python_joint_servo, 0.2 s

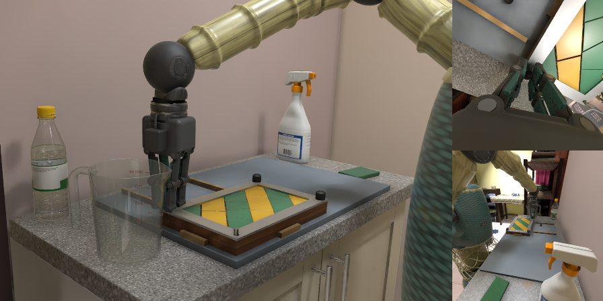R joints 129 -6 70 100 -52 -64 -29, 512 308 67, 0 0 -100, -88 -47 0, 15. Torso joints 476. Camera -199 655 339, 81 -54 -23, -54 -84 3
arm.servo_j([2.246, -0.099, 1.217, 1.743, -0.902, -1.123, -0.501])
arm.gripper.move(0.015)
torso.move(0.476)

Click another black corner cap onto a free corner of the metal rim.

arm.servo_j([2.245, -0.101, 1.221, 1.735, -0.893, -1.135, -0.506])
arm.gripper.move(0.034)
